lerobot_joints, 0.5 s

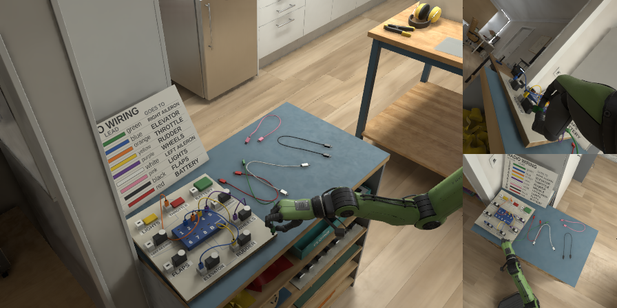R joints 15 13 101 -41 6, 655 -253 944, 61 -14 -78, 79 1 62, 2, tips 18 34 106, 19 58 108, 7 45 63, -11 42 57. Torso joints 706. Base. Camera 829 540 1941, -7 -75 -66, -99 12 -4
{"j1.pos": 15.1, "j2.pos": 12.8, "j3.pos": 100.8, "j4.pos": -41.2, "j5.pos": 5.8, "grip.pos": 2, "thumb_x.pos": 18.2, "thumb_y.pos": 33.9, "thumb_z.pos": 106.2, "index_x.pos": 18.9, "index_y.pos": 57.6, "index_z.pos": 108.3, "middle_x.pos": 6.5, "middle_y.pos": 44.6, "middle_z.pos": 63.2, "ring_x.pos": -10.5, "ring_y.pos": 42.3, "ring_z.pos": 56.7, "t1.pos": 705.7, "forward.pos": 0.0, "left.pos": 0.0, "turn_left.pos": 0.0}

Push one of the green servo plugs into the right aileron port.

{"j1.pos": 23.2, "j2.pos": 8.9, "j3.pos": 97.5, "j4.pos": -63.7, "j5.pos": -10.2, "grip.pos": 0, "thumb_x.pos": 18.2, "thumb_y.pos": 37.9, "thumb_z.pos": 104.2, "index_x.pos": 19.1, "index_y.pos": 53.3, "index_z.pos": 105.7, "middle_x.pos": 6.5, "middle_y.pos": 44.6, "middle_z.pos": 63.1, "ring_x.pos": -10.5, "ring_y.pos": 42.4, "ring_z.pos": 56.6, "t1.pos": 705.7, "forward.pos": -0.1, "left.pos": 0.0, "turn_left.pos": 0.0}
